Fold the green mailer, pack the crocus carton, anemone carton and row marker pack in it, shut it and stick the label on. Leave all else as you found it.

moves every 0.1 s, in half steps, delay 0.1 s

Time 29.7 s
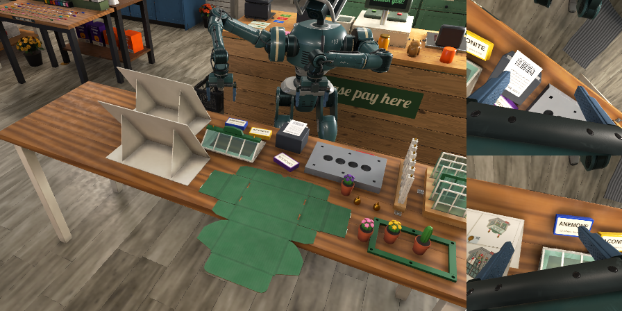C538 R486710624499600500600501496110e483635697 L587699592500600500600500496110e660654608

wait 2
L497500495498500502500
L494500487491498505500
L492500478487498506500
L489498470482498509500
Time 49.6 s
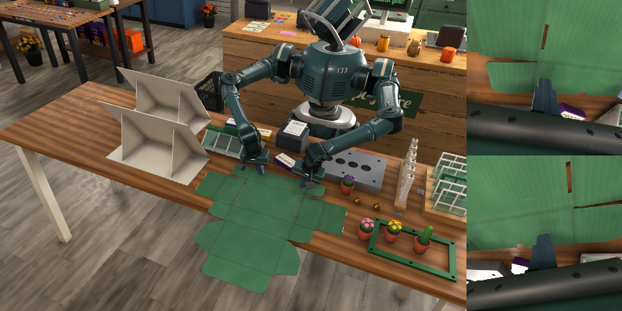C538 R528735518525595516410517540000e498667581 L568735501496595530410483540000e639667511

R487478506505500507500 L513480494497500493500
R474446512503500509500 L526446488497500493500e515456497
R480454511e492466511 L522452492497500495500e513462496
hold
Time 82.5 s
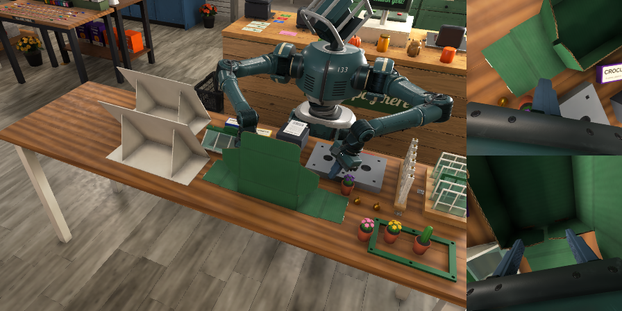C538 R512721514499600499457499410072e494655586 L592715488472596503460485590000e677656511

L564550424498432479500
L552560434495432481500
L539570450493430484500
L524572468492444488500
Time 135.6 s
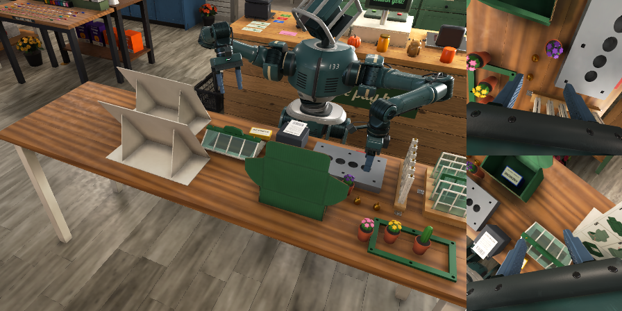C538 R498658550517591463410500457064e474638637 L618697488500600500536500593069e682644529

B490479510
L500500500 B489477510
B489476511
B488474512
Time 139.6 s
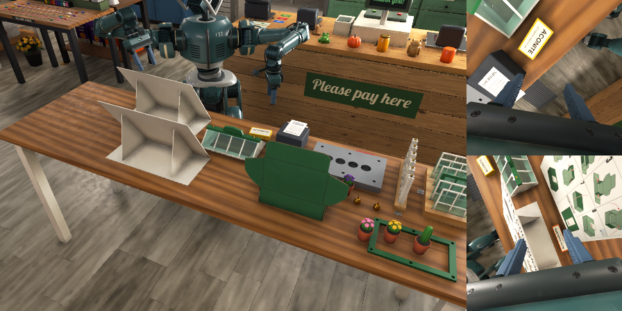C538 R407658604533591476440500420064e343638670 L542697607500600500488500599069e577644674

B484466516
B485467515
B485468514
B485469514
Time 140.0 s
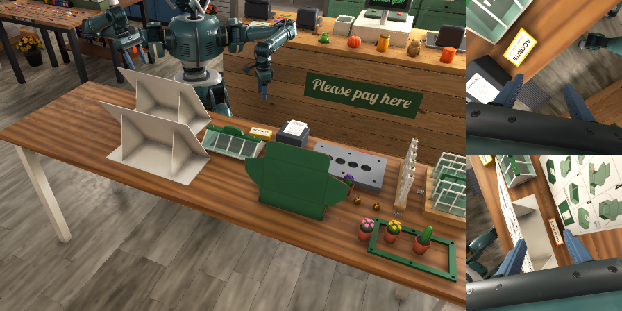C538 R398658607534591477444500417064e331638669 L532697616500600500483500599069e564644684

B486470513
B487472513
B488473512
B488474512
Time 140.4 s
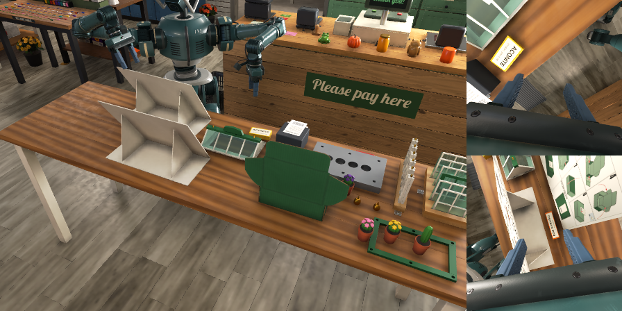C538 R390658609535591478447500415064e322638669 L524697622500600500480500598069e555644691

B488475511
B489477511
B490478510
B490480509
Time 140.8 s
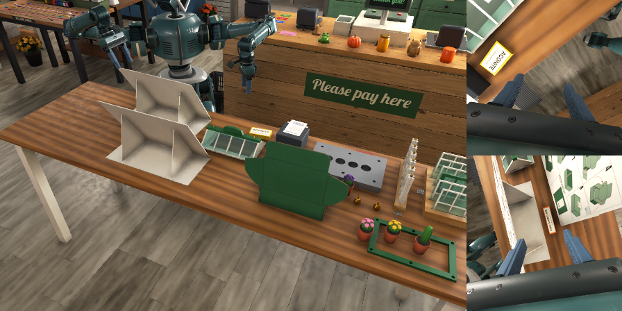C538 R382658610535591480451500413064e311638668 L515697629500600500476500597069e543644699

B491481508
B492482508
B493484507
B493486507
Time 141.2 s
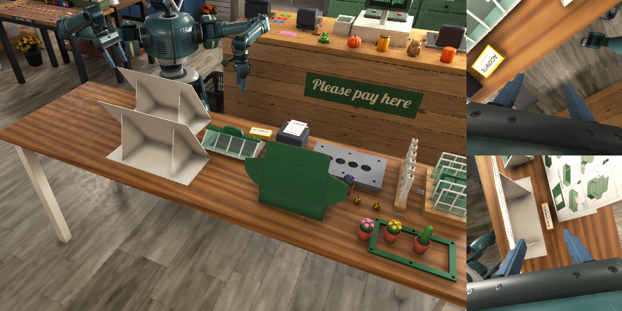C538 R377658611536591481453500412064e306638667 L510697633500600500474500597069e537644703

B494487506
B495489505
B495491504
B496492504
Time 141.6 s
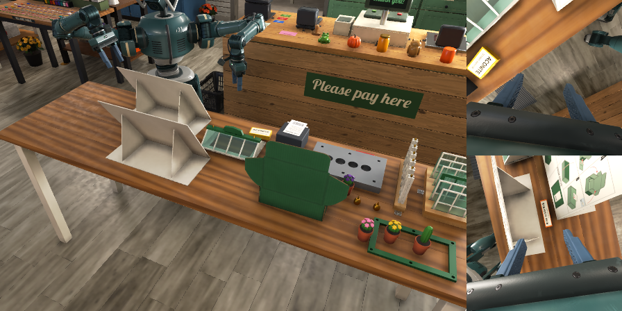C538 R373658611536591481454500411064e300638666 L505697636500600500472500596069e531644707

B497493503
B498495502
hold
R502500500
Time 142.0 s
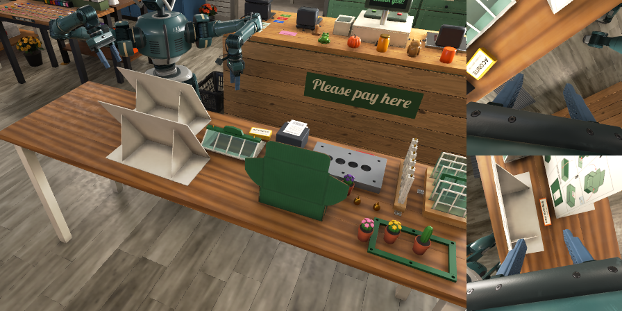C538 R371658612536591482455500411064e298638666 L503697637500600500471500596069e529644708

hold
hold
hold
R512506468
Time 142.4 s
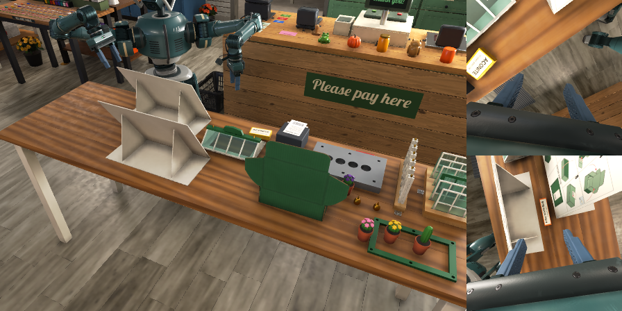C538 R371658612536591482455500411064e298638666 L503697637500600500471500596069e529644708

R524520435
R535554431
R540588448
R537614474e510528477
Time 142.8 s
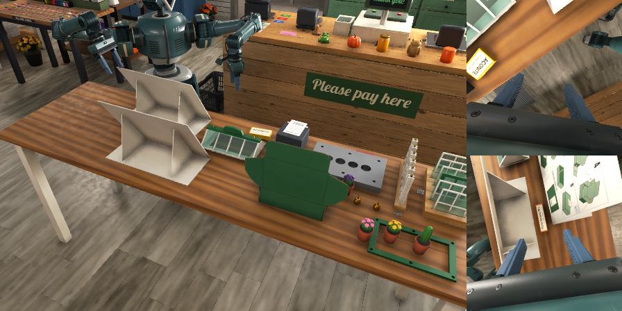C538 R376663601536592482455500411064e304638660 L503697637500600500471500596069e528644708

R535628496e500530486
R533630508500502498500
R532630512
R532626512
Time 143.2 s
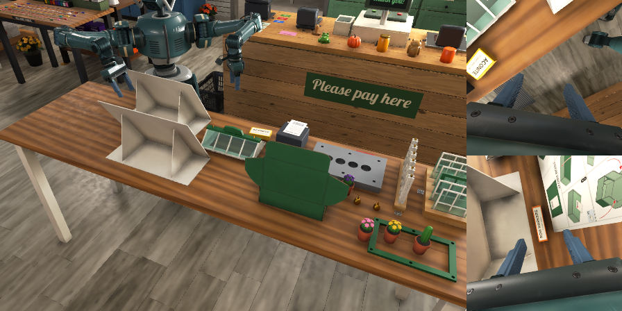C538 R383689598536591482455500411064e306644656 L503697637500600500471500596069e528644708

R530618512
R527606511e518528479
R523592508e520520481
R519574505
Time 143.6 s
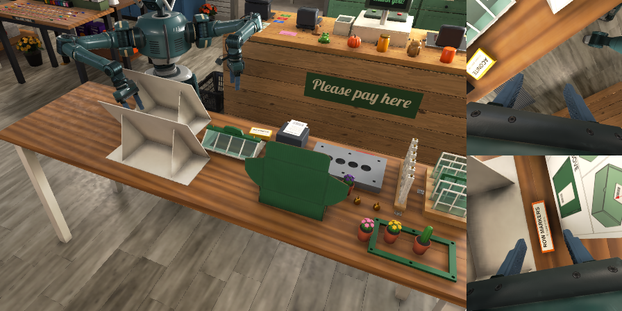C538 R391718601536591482455500411064e310653650 L503697637500600500471500596069e528644708

R515560505
R510534502
hold
R500500500
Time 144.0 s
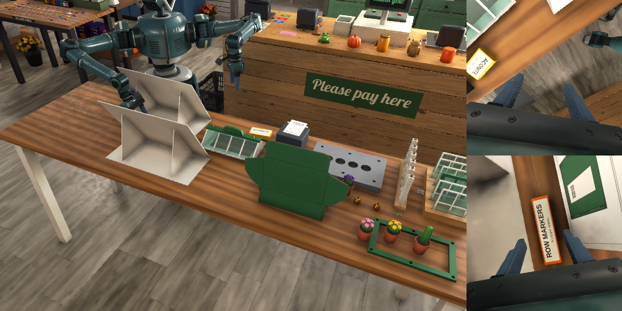C538 R393728602536591482455500411064e312656648 L503697637500600500471500596069e528644708

hold
R500502500
R507522495
R514542490500500500497
R517548487
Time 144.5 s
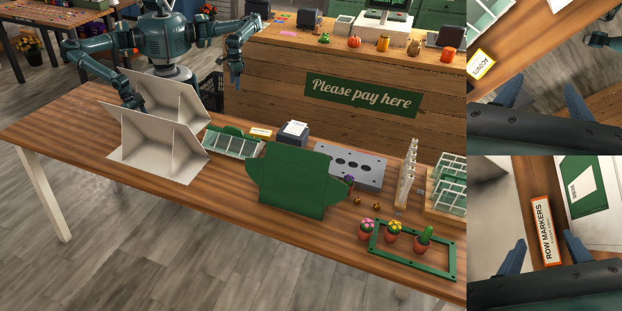C538 R394732601536591481455500411064e314658646 L503697637500600500471500596069e528644708

R514540488500500500497
R509522495
R502508498500500500497
R500500500
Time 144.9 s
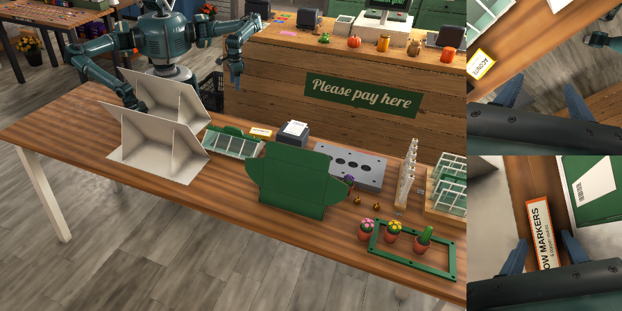C538 R397738599536592482455500411058e317660644 L503697637500600500471500596069e528644708

R500500500500500500497
hold
R500500500500500500497
hold
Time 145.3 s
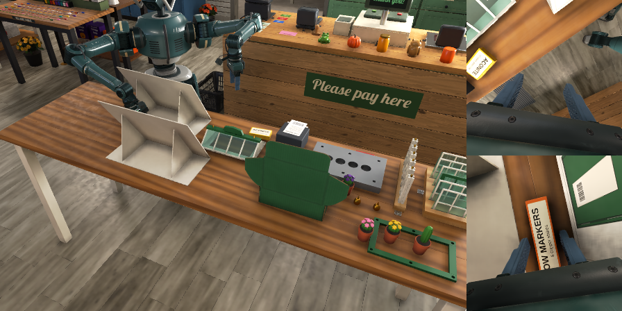C538 R397739599536592482455500411052e317660644 L503697637500600500471500596069e528644708

R500498500500500500497
hold
R500500500500500498497
hold
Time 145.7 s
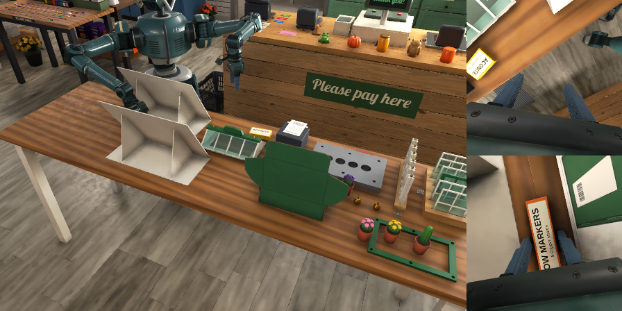C538 R397738599536592482455500411043e317660644 L503697637500600500471500596069e528644708

R500500500500500500497
hold
R500500500500500500497
hold
